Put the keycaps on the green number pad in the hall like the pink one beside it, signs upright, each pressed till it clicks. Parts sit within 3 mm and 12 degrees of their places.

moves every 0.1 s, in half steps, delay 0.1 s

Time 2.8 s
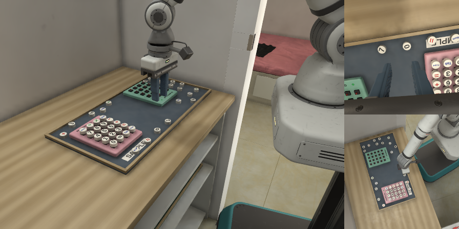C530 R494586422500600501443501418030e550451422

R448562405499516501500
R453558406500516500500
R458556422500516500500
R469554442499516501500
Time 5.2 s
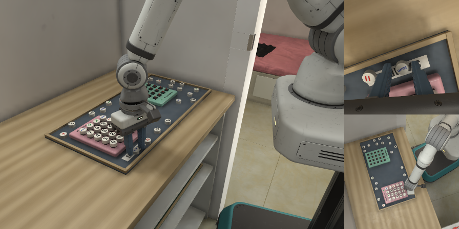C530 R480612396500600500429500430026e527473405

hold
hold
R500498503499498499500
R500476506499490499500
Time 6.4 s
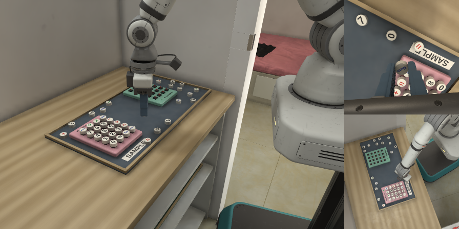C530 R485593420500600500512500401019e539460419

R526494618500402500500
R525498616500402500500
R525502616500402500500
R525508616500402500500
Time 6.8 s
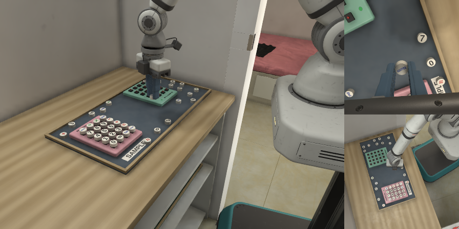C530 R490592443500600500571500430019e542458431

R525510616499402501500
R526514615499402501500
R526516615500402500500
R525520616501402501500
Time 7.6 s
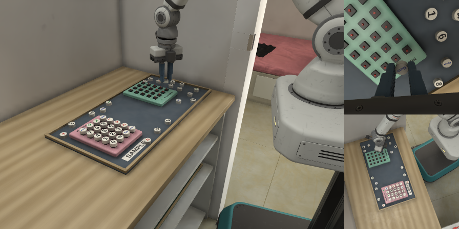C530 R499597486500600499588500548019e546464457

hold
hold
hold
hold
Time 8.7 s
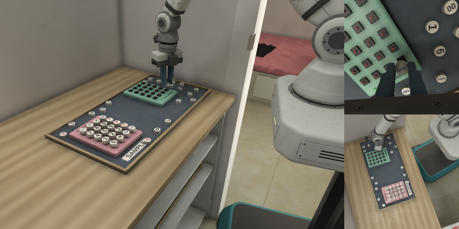C530 R500603488500600499583500556019e544468461

R500514503
R501508501500500500510
hold
hold
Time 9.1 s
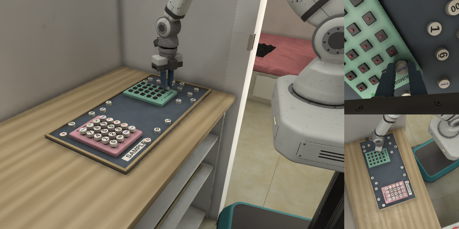C530 R500605488500600500583500555019e543471462

hold
R500500503
R501490501
R500480500500498500479
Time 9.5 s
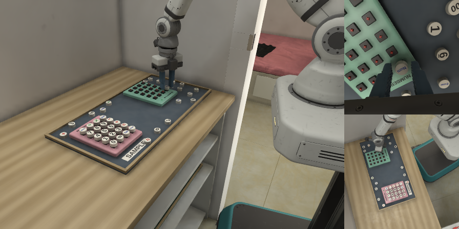C530 R500605489500600500583500555029e543471462

R500482500
R501494501500500500500
R500502503
hold
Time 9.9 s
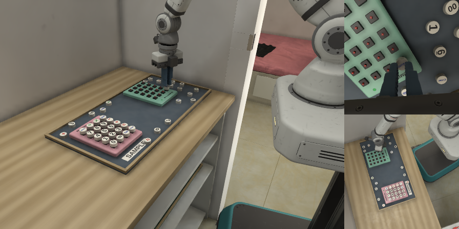C530 R500602488500600500583500556006e544469461

hold
R501504501
R501514501
R501526501
R500534503
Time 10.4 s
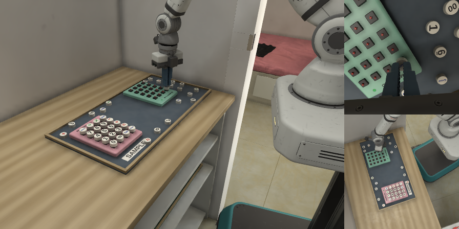C530 R500603488500600500583500556005e544469461

R500538503
R500540503
hold
hold
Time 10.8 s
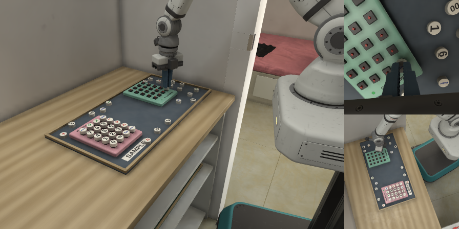C530 R500605488499600501583500556005e543470462

R500510503
R500484503499504499525
R507474504500524500500
R517476505500548500500
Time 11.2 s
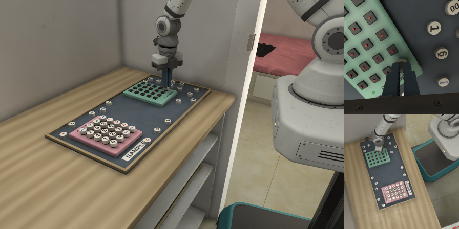C530 R500604488500600500583500555006e544470461

R525488509500576500500
R528496511499594499500
R533496511499602499500
R534496509499602499500
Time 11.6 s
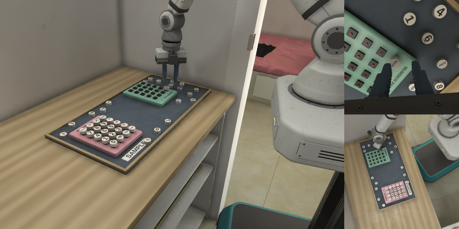C530 R504600489500600500599500512030e547466461

R533498511499604501500
R533498511499604501500
R533498511499604501500
R532500512497602500500
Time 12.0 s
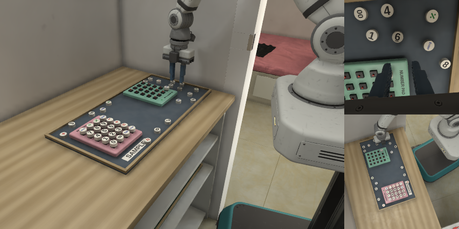C530 R511599491498600499582501443030e551464463

R532504512497602500500
R532504512499604501500
R533504511501604501500
R533504511501604501500
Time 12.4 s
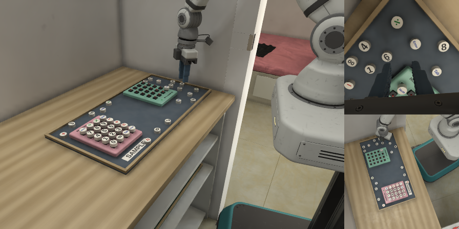C530 R517599493496600499525500403030e555462465

R532506512500604503500
R533508514500604503500
R535508512501604501500
R535510512501604501500
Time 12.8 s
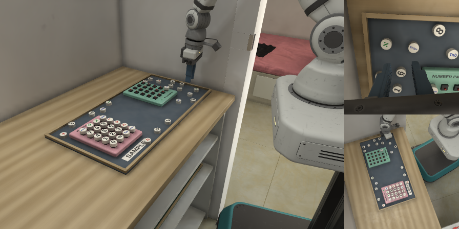C530 R524600495495600503455500411030e558460466

R528522511501602501500
R523536510500598500500
R516544512500576500500
R511540512500548500500
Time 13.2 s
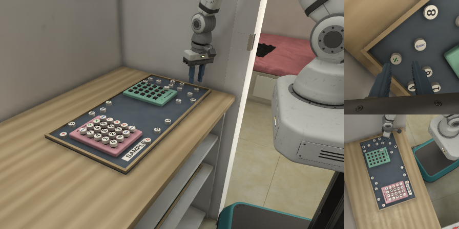C530 R530603497497600506408500461030e559462468

R506526508500522500500
hold
hold
R500500503500500500500
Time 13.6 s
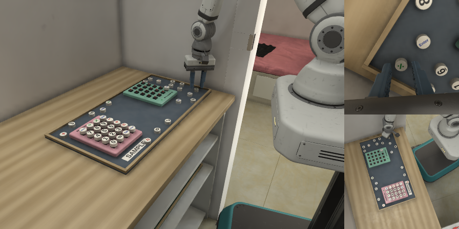C530 R531609498498600507402500483030e557466471

hold
R500502503
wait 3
R502502504
hold
hold
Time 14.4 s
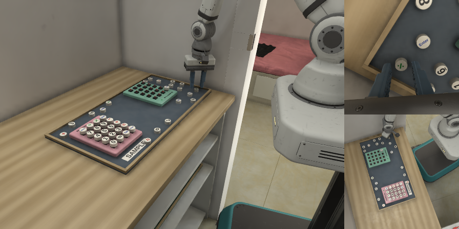C530 R531608498498600507401500483030e557466471

hold
R499510504
R500518506
R500520506
R502516504500500500470
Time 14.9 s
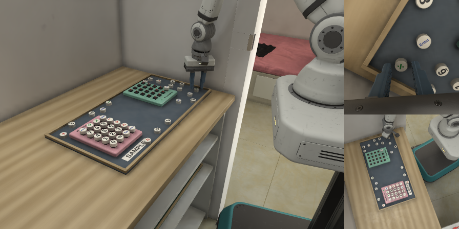C530 R531610499499600507401500483030e556467472

hold
hold
hold
hold
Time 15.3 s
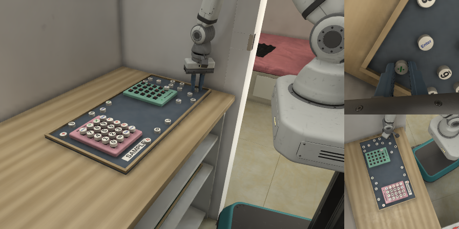C530 R531612499499600507401500483019e555468473

R500502503
R500498503
R497478500499504499500
R491452498500508500500
R471436490500518500500
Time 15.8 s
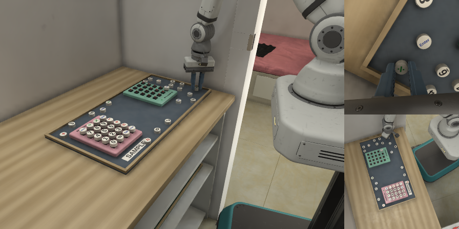C530 R531609499499600507401500484019e556467472

R449436479500528500500
R422448465499534499500
R401464454500536500500
R390486449500534500500
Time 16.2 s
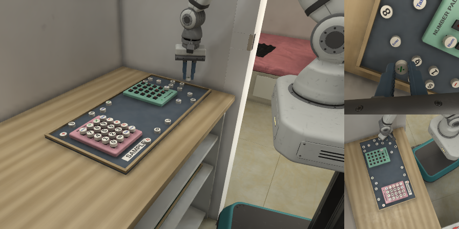C530 R519597493501600507400500504019e556460463

R392504449500534500500
R413514459499528501500
R441514473499520501500
R471508487499512501500
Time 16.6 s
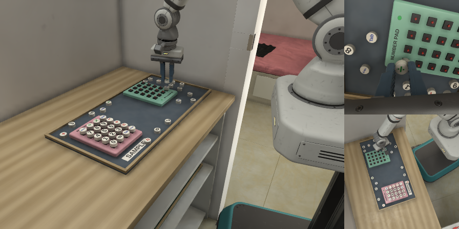C530 R499597484502600507403500525019e546463455

hold
hold
hold
hold
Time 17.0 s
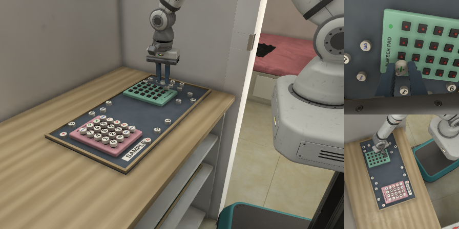C530 R497597482502600506404500528019e544465454

R500528503
R500548503
R501550501500498500500
R500530503
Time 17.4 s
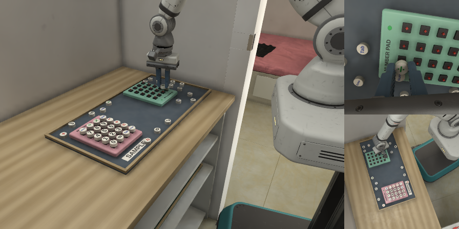C530 R497603483502600506404500528019e541468455

R501514501
R500508503500500500510
R500506503500500500509
hold
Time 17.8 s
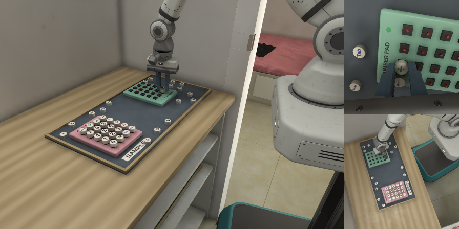C530 R497606483502600507404500527019e540470456

hold
R501500501
R500488500493500502500
R500478500486500504479
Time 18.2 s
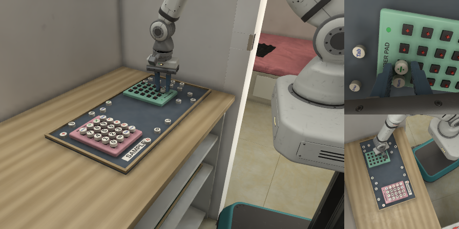C530 R497605482502600507404500527028e540470456

R500482503488500505500
hold
hold
hold
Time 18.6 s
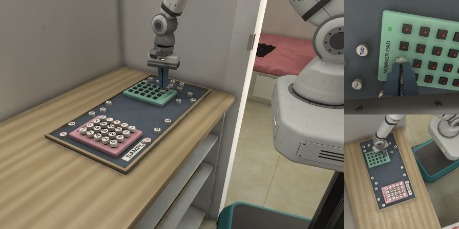C530 R497602482499600500404499527004e542468457

R501514501
R501526501
R501536501
R500538503
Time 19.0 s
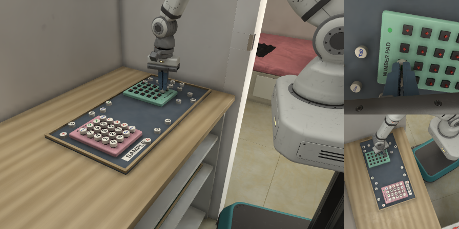C530 R497605482500600500404500527004e541470458

R500538503
R500538503
hold
hold
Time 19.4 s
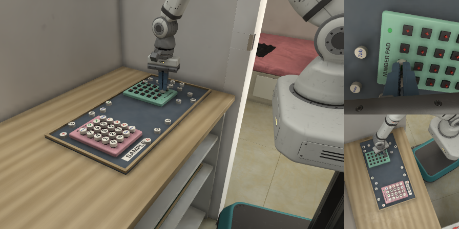C530 R497605482499600500404499527004e541470458

R500508503
R496482502500498497526
R477470496499480499500
R454468483500458500500
R419480470500436500500
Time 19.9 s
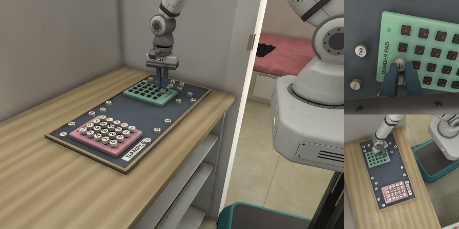C530 R495601482500600500403500523015e542468457

R393488463500420500500
R382492458499412501500
R381500455499412501500
R380508457499412501500
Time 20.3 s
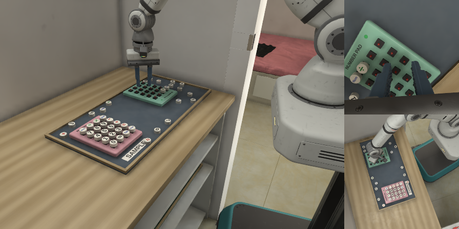C530 R476598475500600500404500472030e534473451

R384518458499412501500
R402532466499412501500
R425546473499416501500
R457550485499436501500
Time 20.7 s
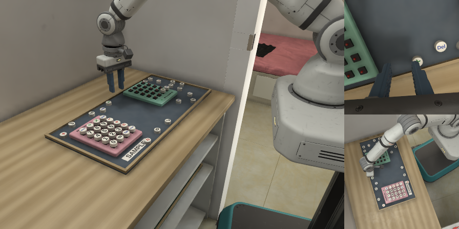C530 R453600466500600500437500422030e523486445

R481542494499460501500
R497526500500482500500
R499510501501494501500
hold
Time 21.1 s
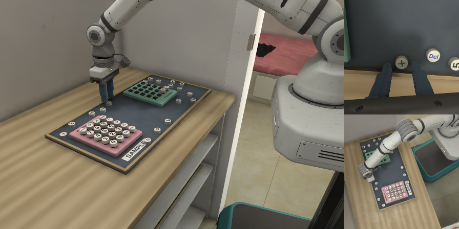C530 R447608464500600500466500406030e519495445

hold
hold
R500510503
R500518503
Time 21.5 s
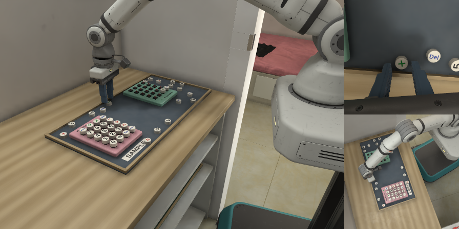C530 R447608464500600500466500406030e519495444

R500520503
R500514503
R501508501
hold
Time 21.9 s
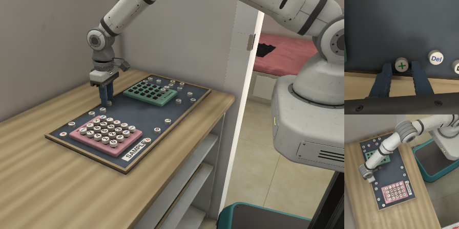C530 R447611464500600500466500406030e518497445

hold
R501502501500500500470
hold
hold
hold
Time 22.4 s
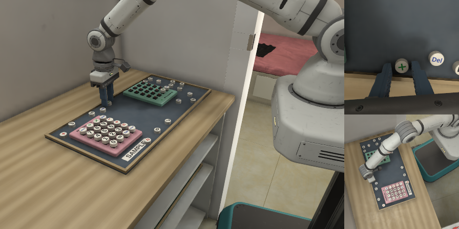C530 R447612464500600501466501406027e518497445

hold
hold
R500498503
R503478503499496499500
R510452504497492500500
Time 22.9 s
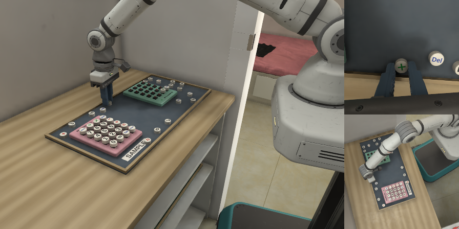C530 R447611464500600501466501406019e518497445

R529434510499482501500
R552434517500472500500
R581444524500468500500
R601458529499468499500
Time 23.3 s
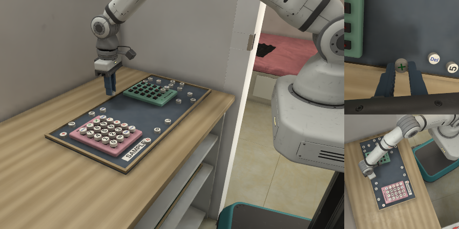C530 R452600466500600500477500403019e523486445

R612478531500468500500
R614496532500466500500
R614510532499466499500
R609514531499468499500
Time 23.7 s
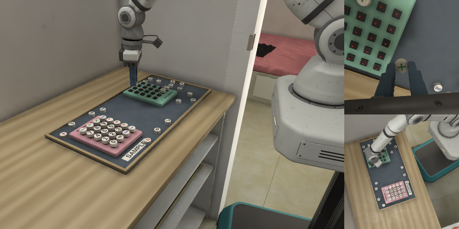C530 R473595471499600500500500400019e535471448

R588514525500474500500
R560512517501480499500
R530508508501488499500
hold
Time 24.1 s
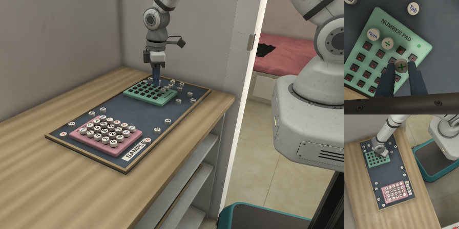C530 R491597476499600500519500402019e542466452

hold
R500502503
R500502503
R500514503
R500538503499502499500
